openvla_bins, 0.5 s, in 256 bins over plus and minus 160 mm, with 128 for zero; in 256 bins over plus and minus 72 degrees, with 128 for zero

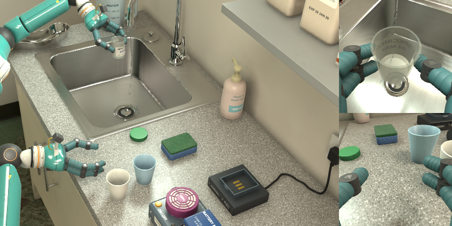R -205 122 1481, 92 2 38, 29 61 -74, 65, tips 0 -42 145, 12 41 147, -12 41 147. L -186 -239 1867, 66 75 -4, -59 49 -64, 40, tips 0 29 145, 12 -29 147, -12 -28 146. Camera 2015, 5 -77 -63

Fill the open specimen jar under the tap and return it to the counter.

128 128 128 128 128 128 133 128 128 128 128 128 128 128 128 128 128 127 129 129 128 128 50 128 128 128 128 128 128 128 128 128
